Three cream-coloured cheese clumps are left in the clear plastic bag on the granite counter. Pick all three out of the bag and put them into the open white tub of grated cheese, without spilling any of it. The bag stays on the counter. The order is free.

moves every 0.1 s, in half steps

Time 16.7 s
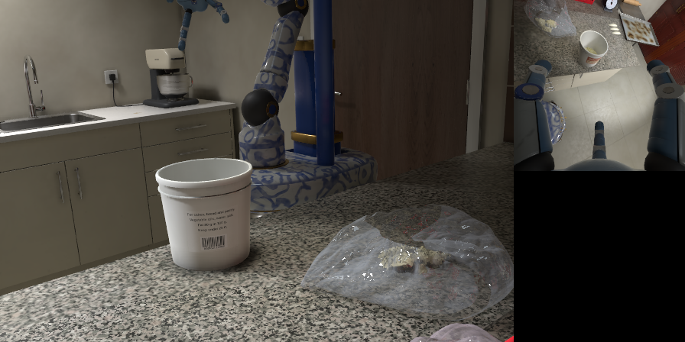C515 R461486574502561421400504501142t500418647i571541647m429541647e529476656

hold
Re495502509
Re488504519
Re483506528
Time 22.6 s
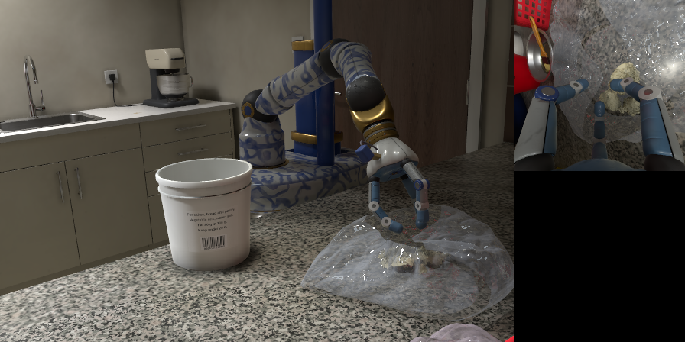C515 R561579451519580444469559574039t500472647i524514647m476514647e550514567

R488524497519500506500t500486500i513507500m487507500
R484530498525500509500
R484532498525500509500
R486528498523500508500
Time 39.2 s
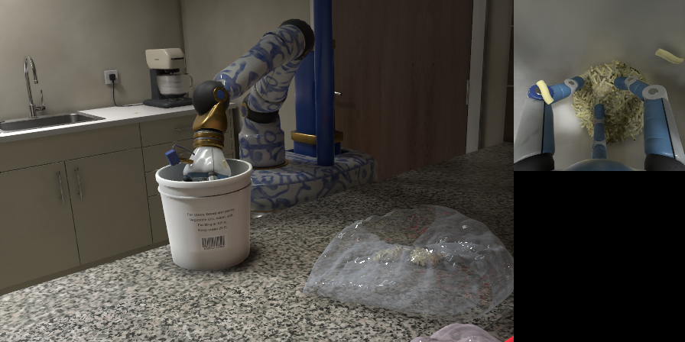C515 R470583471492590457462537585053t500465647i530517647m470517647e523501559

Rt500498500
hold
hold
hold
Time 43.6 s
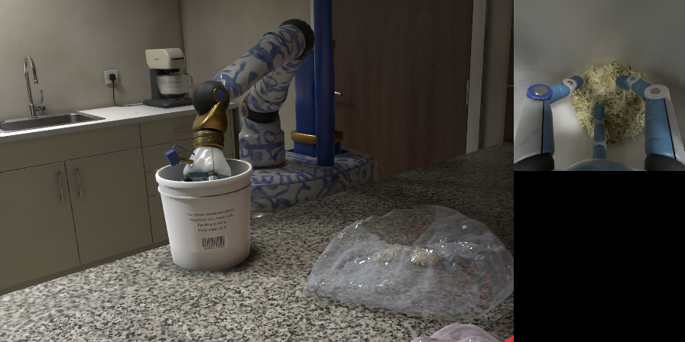C515 R470583471492590457462537585056t500464647i531518647m469518647e523501559

hold
hold
hold
hold
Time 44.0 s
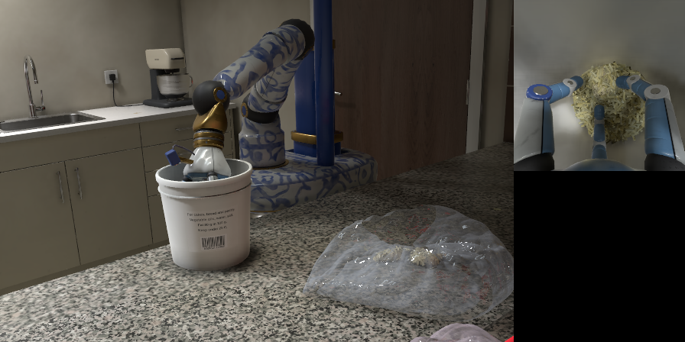C515 R470583471492590457462537585056t500464647i531518647m469518647e523501559

hold
hold
hold
hold
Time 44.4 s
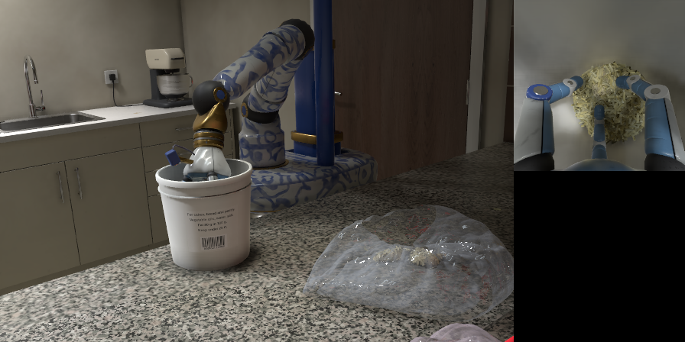C515 R470583471492590457462537585056t500464647i531518647m469518647e523501559

hold
hold
hold
hold
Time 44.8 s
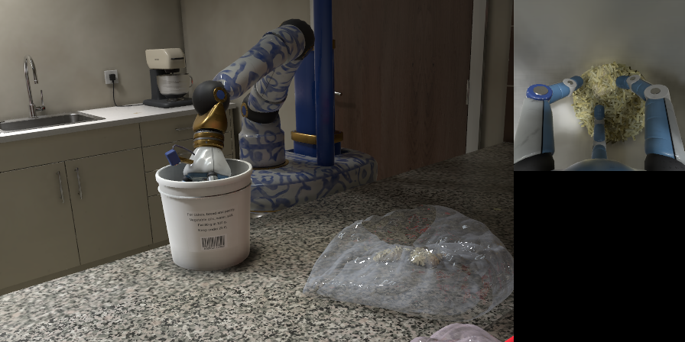C515 R470583471492590457462537585056t500464647i531518647m469518647e523501559

hold
hold
hold
hold
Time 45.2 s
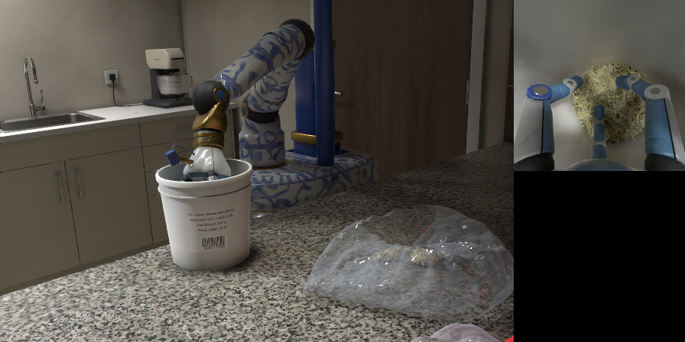C515 R470583471492590457462537585056t500464647i531518647m469518647e523501559

hold
hold
hold
hold
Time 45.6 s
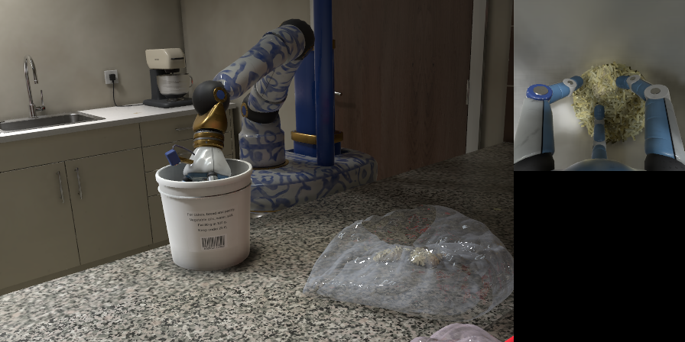C515 R470583471492590457462537585056t500464647i531518647m469518647e523501559

hold
hold
hold
hold
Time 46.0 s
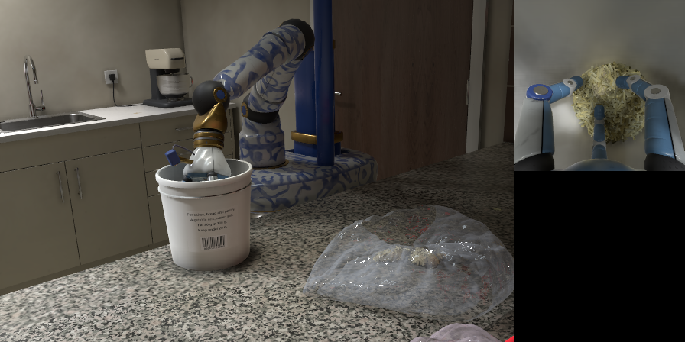C515 R470583471492590457462537585056t500464647i531518647m469518647e523501559

hold
hold
hold
hold
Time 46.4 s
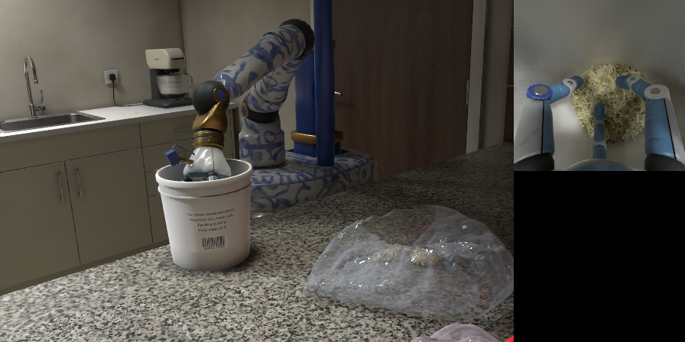C515 R470583471492590457462537585056t500464647i531518647m469518647e523501559

hold
hold
hold
hold
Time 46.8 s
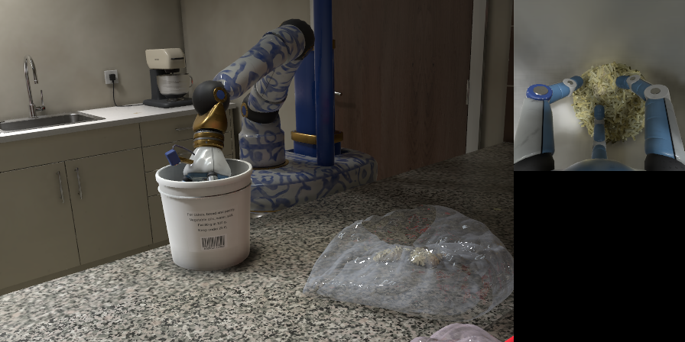C515 R470583471492590457462537585056t500464647i531518647m469518647e523501559

hold
hold
hold
hold
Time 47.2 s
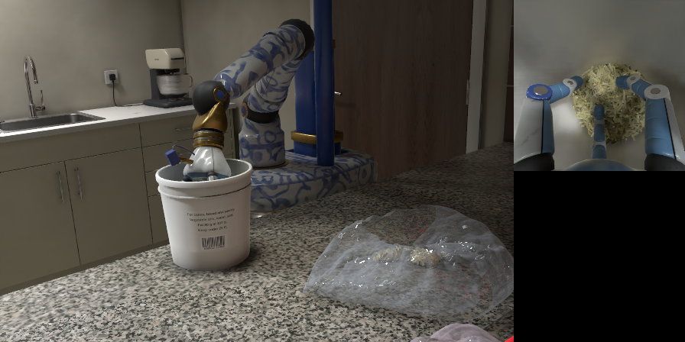C515 R470583471492590457462537585056t500464647i531518647m469518647e523501559

hold
hold
hold
hold
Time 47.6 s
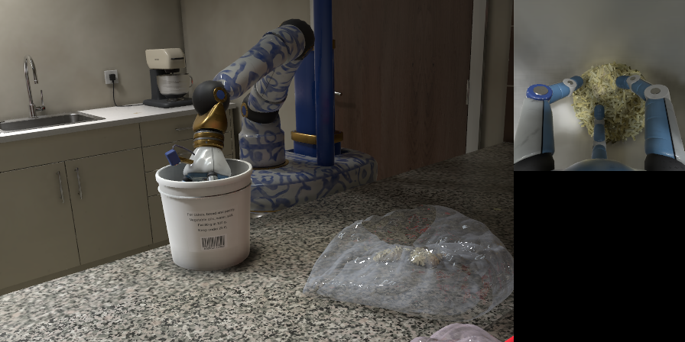C515 R470583471492590457462537585056t500464647i531518647m469518647e523501559

hold
hold
hold
hold
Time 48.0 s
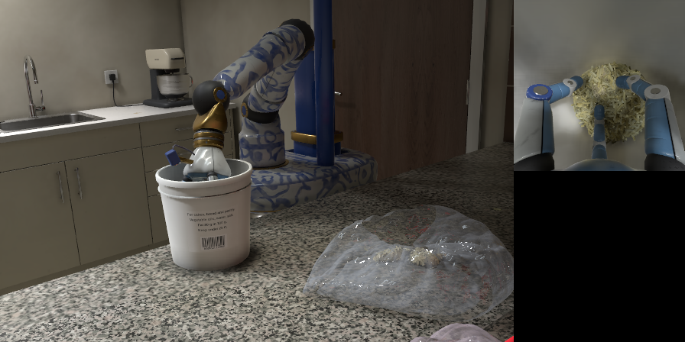C515 R470583471492590457462537585056t500464647i531518647m469518647e523501559

hold
hold
hold
hold
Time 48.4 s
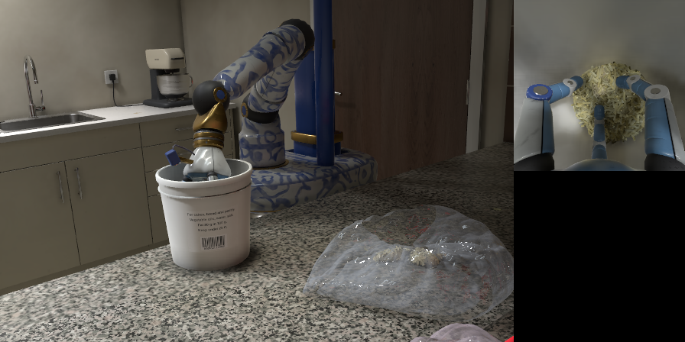C515 R470583471492590457462537585056t500464647i531518647m469518647e523501559

hold
hold
hold
hold
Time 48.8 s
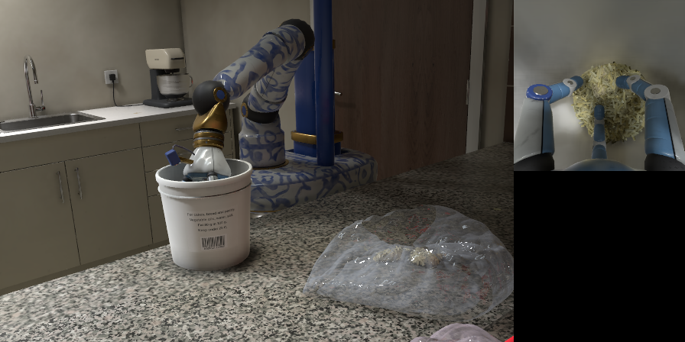C515 R470583471492590457462537585056t500464647i531518647m469518647e523501559

hold
hold
hold
hold
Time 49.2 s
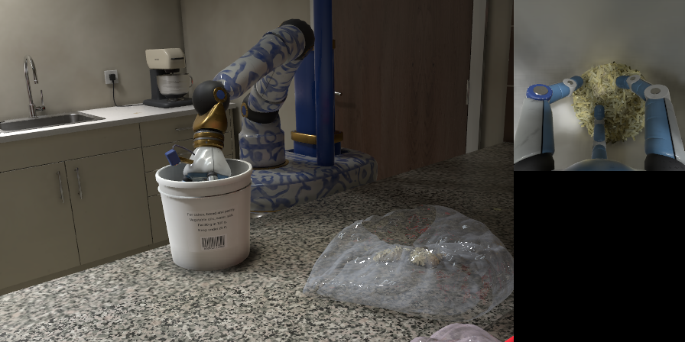C515 R470583471492590457462537585056t500464647i531518647m469518647e523501559

hold
hold
hold
hold
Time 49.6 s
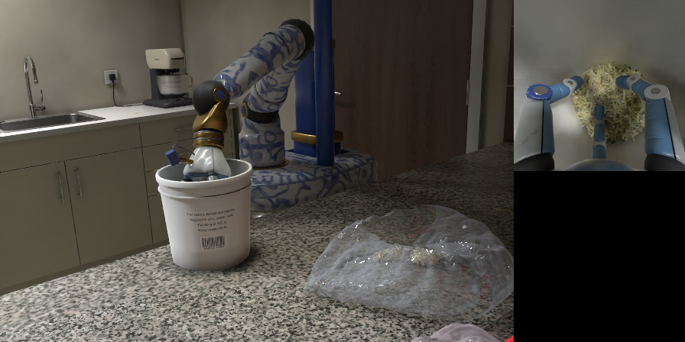C515 R470583471492590457462537585056t500464647i531518647m469518647e523501559

hold
hold
hold
hold
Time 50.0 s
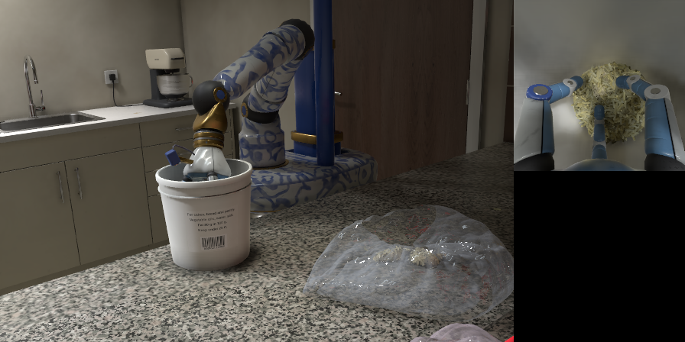C515 R470583471492590457462537585056t500464647i531518647m469518647e523501559

hold
hold
hold
hold
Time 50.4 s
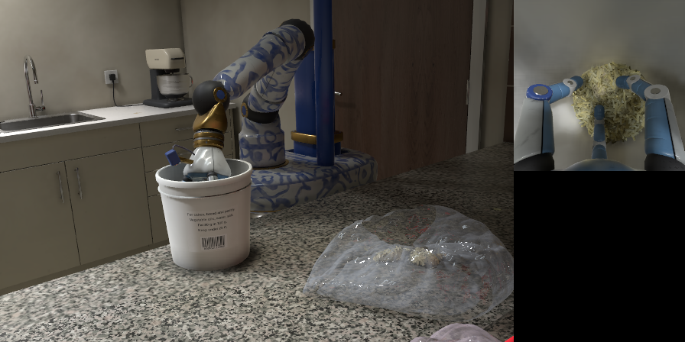C515 R470583471492590457462537585056t500464647i531518647m469518647e523501559

hold
hold
hold
hold
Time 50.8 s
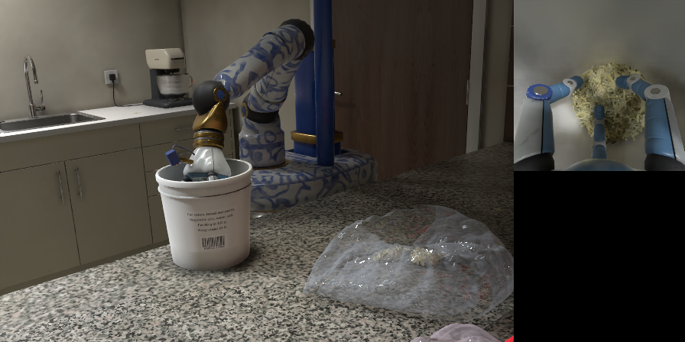C515 R470583471492590457462537585056t500464647i531518647m469518647e523501559

hold
hold
hold
hold
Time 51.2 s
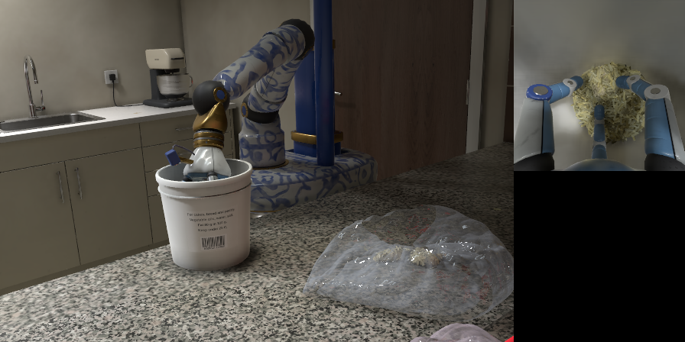C515 R470583471492590457462537585056t500464647i531518647m469518647e523501559

hold
hold
hold
hold
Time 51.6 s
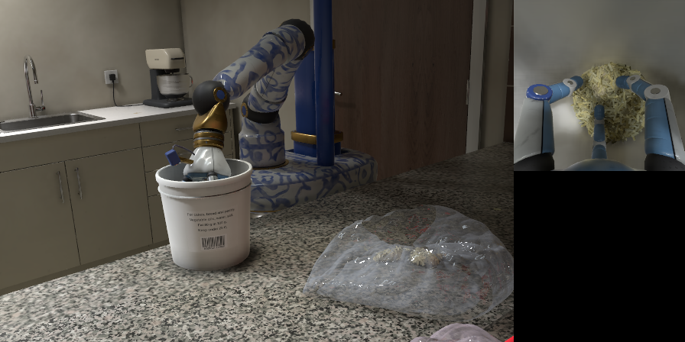C515 R470583471492590457462537585056t500464647i531518647m469518647e523501559

hold
hold
hold
hold
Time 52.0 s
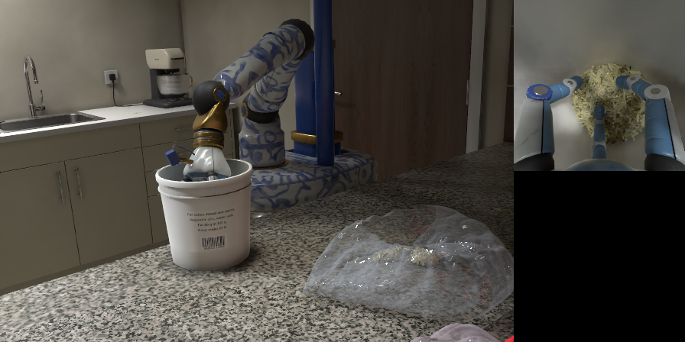C515 R470583471492590457462537585056t500464647i531518647m469518647e523501559

hold
hold
hold
hold
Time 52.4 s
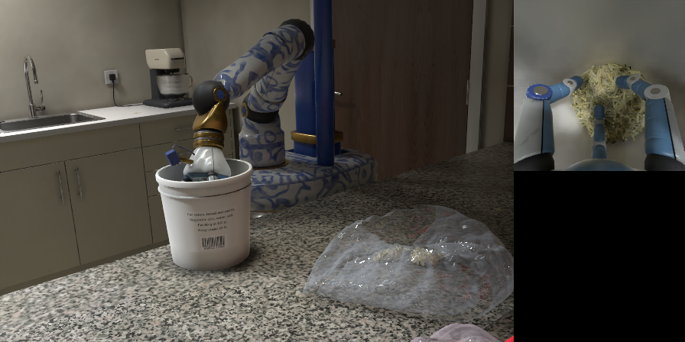C515 R470583471492590457462537585056t500464647i531518647m469518647e523501559

hold
hold
hold
hold
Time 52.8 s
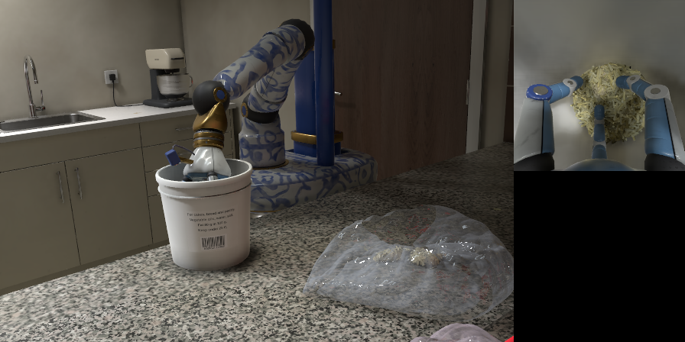C515 R470583471492590457462537585056t500464647i531518647m469518647e523501559

hold
hold
hold
hold
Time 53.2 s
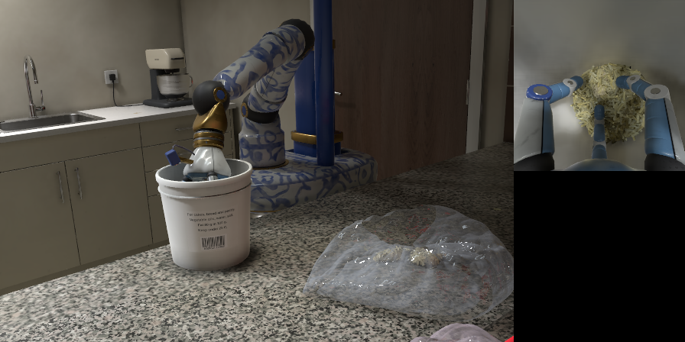C515 R470583471492590457462537585056t500464647i531518647m469518647e523501559

hold
hold
hold
hold
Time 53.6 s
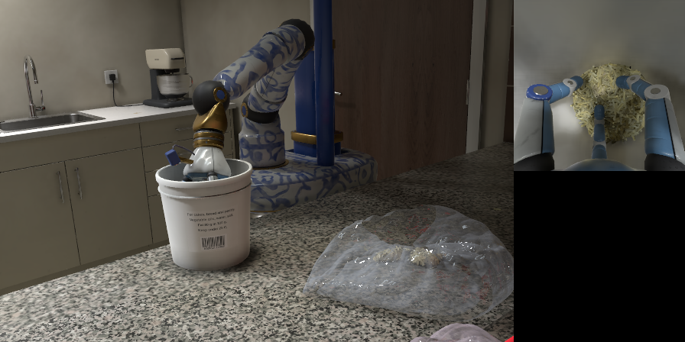C515 R470583471492590457462537585056t500464647i531518647m469518647e523501559

hold
hold
hold
hold
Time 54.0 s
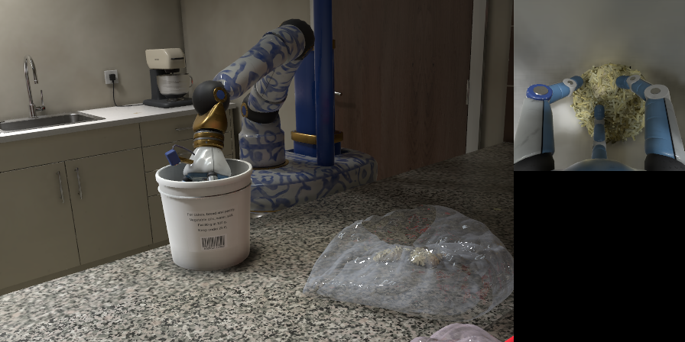C515 R470583471492590457462537585056t500464647i531518647m469518647e523501559

hold
R500490500t500503500i497498500m502499500
R500478500t500509500i492496500m507496500
R500458500t500512500i489494500m510494500
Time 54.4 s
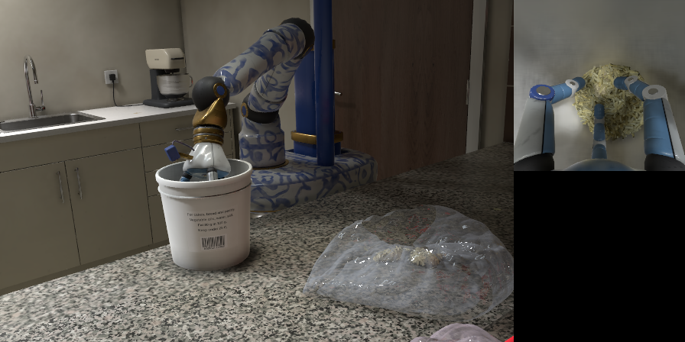C515 R470580471492590457462537585046t500470647i527516647m473516647e523500560

R500440500t500508500i493496500m508496500
R498424502t500504498i495496498m505497498
R500414502498500500500t500502500i498499500m502499500
R502408500494500501500t500501500i498499500m501499500
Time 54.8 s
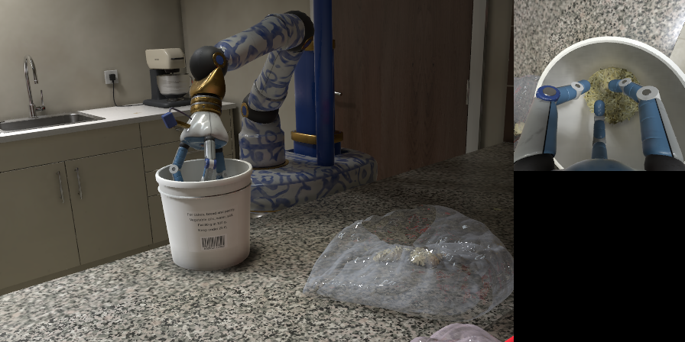C515 R470564471492589456462538584032t500476646i521512646m479512646e523496563

R506408501488500501500t500504500i495497499m505497499
R518420502484500500500t500501500i499499500m501499500e507458544
R538434502480500498500t500501500i498499500m501499500
R564458499481500494500t500504498i495497498m505497498
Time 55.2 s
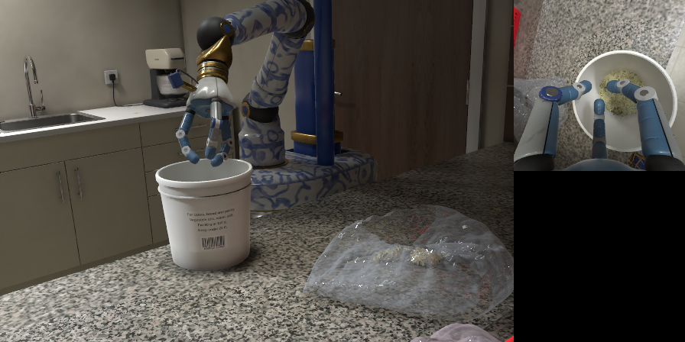C515 R474550471492584446462547580027t500478646i519511646m481511646e525488572

R586478499483498490500t500501500i499499500m501500500
R598494497485498488500t500499501i502501501m499501501
R604500499486498485500
R610504498488498483500m498501501
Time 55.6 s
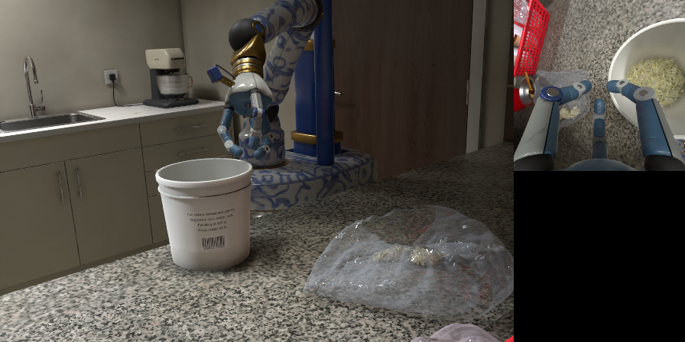C515 R497547470500577436467560573027t500478647i519511647m481511646e531484581

R610504498488498483500
R608508498490498485500
R606516498496498486500e524502519
R606526496503498488500
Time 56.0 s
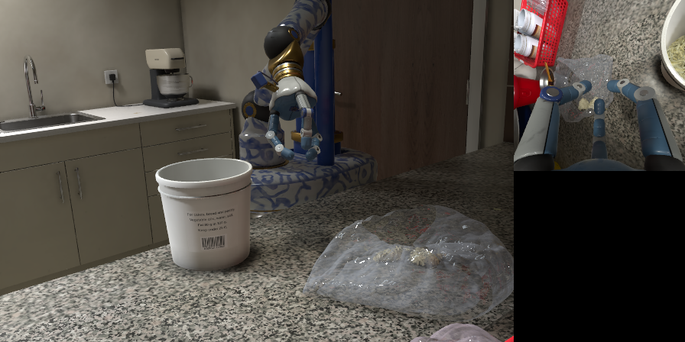C515 R520549469508573432473567569028t500478647i519511647m481511646e537483587

R604532497507498487500
R604538497511498487500
R598542495515500488500
R592546492517500490500
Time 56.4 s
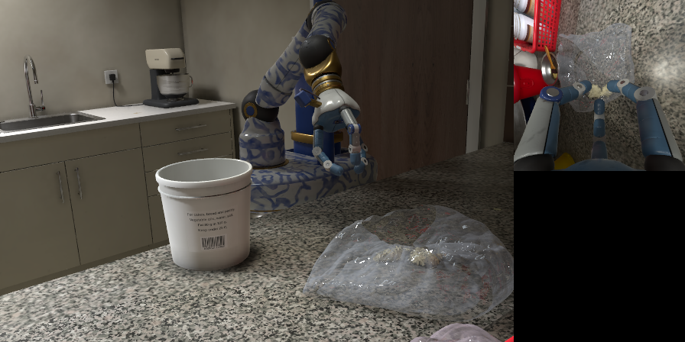C515 R541558468514578439478563575028t500478647i519511647m481511646e545489585

R583548489519498492500
R565552483522498496500
R546556477524498501500
R529554473525500505500
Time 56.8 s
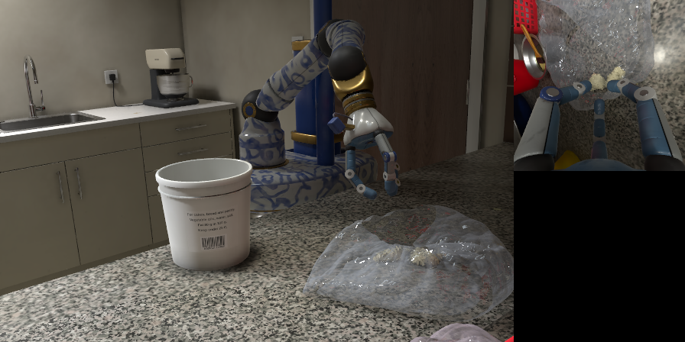C515 R553569464515587453478550584028t500478647i519511647m481511646e551501577

R515548474525500505500
R506536481519500504500
R503524488510498503500
R501510494504498502500
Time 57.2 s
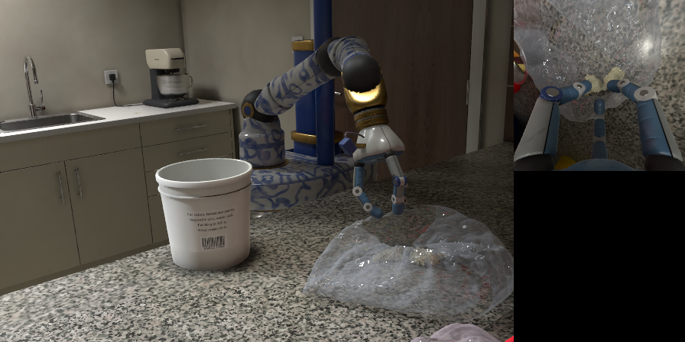C515 R555576461512592464476538589028t500478647i519511647m481511646e549512566

hold
hold
hold
hold
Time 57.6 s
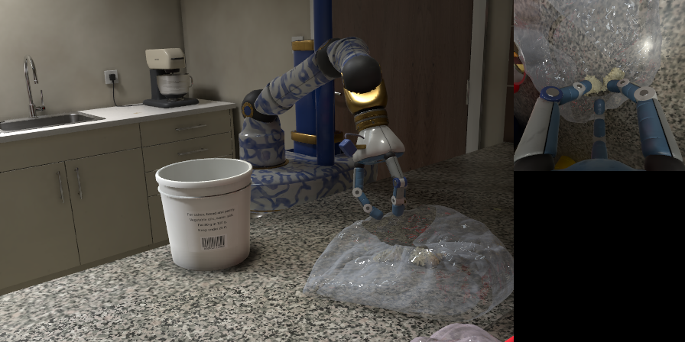C515 R555576461512592464476538589028t500478647i519511647m481511646e548513565

hold
hold
hold
hold
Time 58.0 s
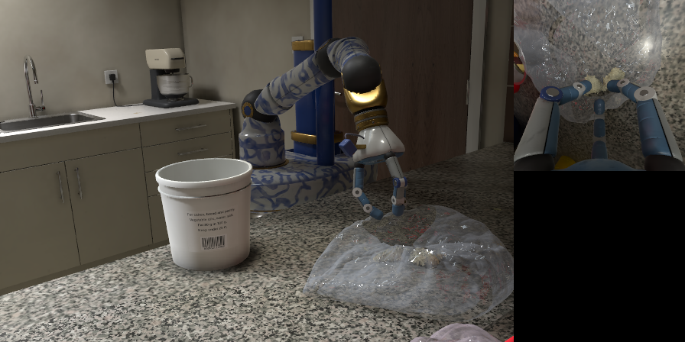C515 R555576461512592464476538589028t500478647i519511647m481511646e548513565

hold
hold
hold
hold
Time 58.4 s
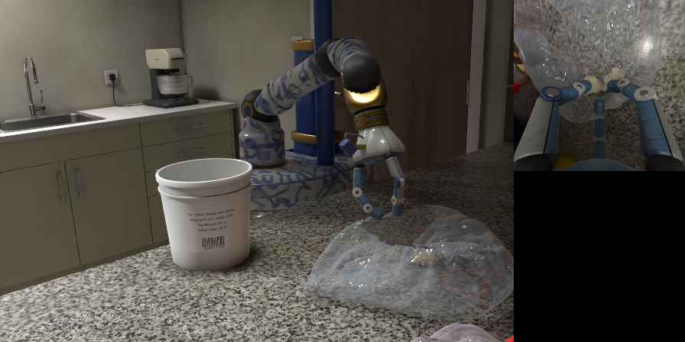C515 R555576461512592464476538589028t500478647i519511647m481511646e548513565

hold
hold
hold
hold
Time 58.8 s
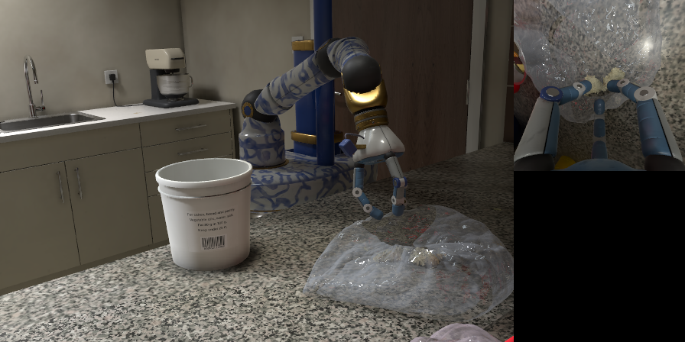C515 R555576461512592464476538589028t500478647i519511647m481511646e548513565

hold
hold
hold
hold
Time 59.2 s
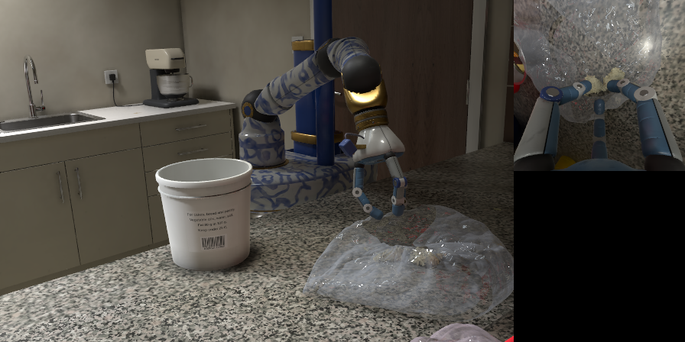C515 R555576461512592464476538589028t500478647i519511647m481511646e548513565

hold
hold
hold
hold
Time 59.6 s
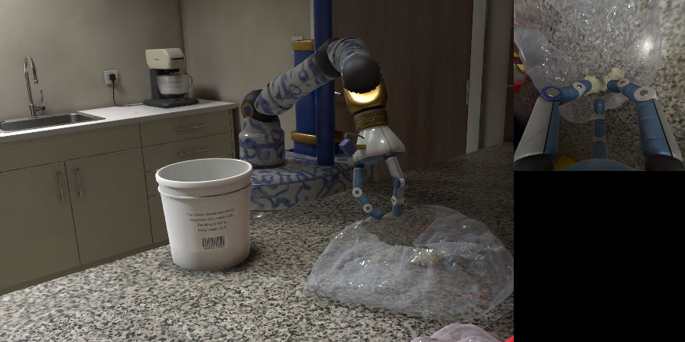C515 R555576461512592464476538589028t500478647i519511647m481511646e548513565

hold
hold
hold
hold
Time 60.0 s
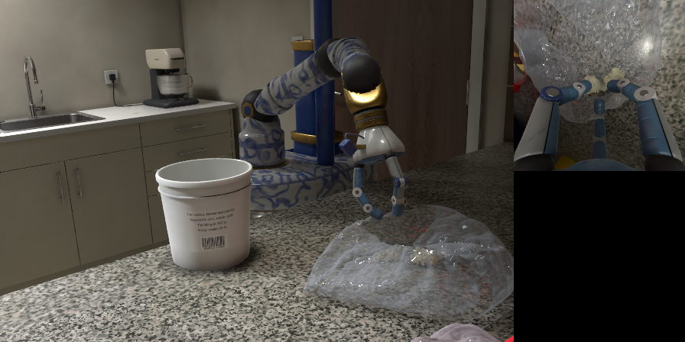C515 R555576461512592464476538589028t500478647i519511647m481511646e548513565

hold
hold
hold
hold
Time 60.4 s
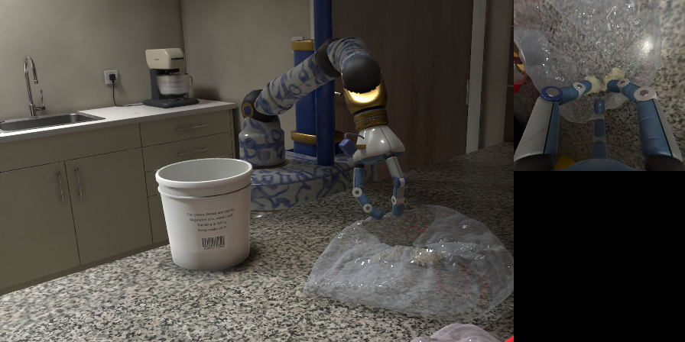C515 R555576461512592464476538589028t500478647i519511647m481511646e548513565

hold
hold
hold
hold
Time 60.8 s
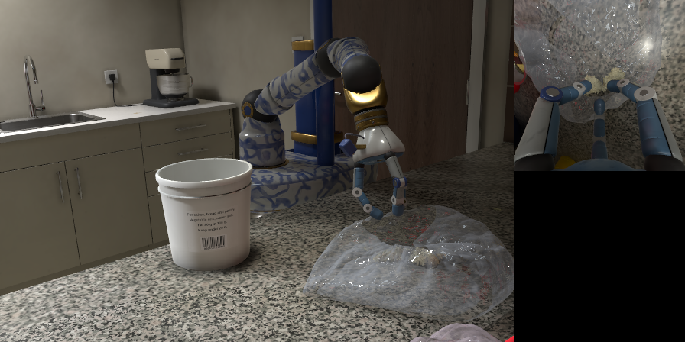C515 R555576461512592464476538589028t500478647i519511647m481511646e548513565

hold
hold
hold
hold
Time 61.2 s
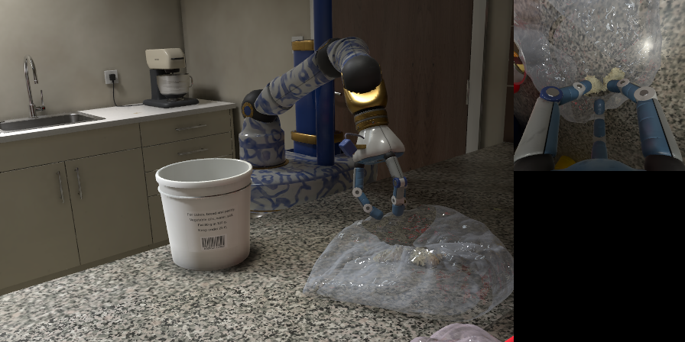C515 R555576461512592464476538589028t500478647i519511647m481511646e548513565

hold
hold
hold
hold
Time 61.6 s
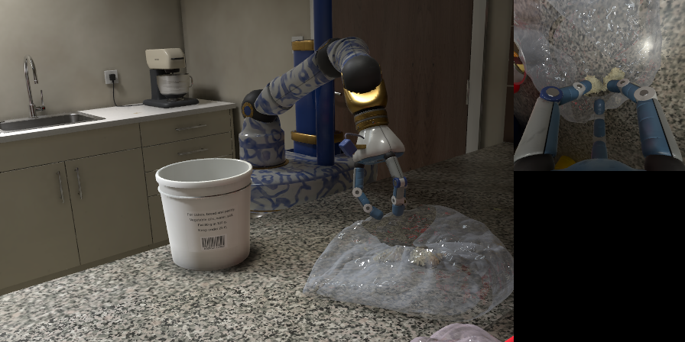C515 R555576461512592464476538589028t500478647i519511647m481511646e548513565

hold
hold
hold
hold
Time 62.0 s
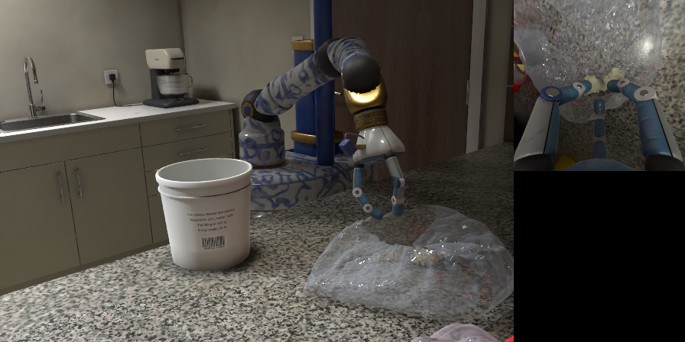C515 R555576461512592464476538589028t500478647i519511647m481511646e548513565

hold
hold
hold
hold
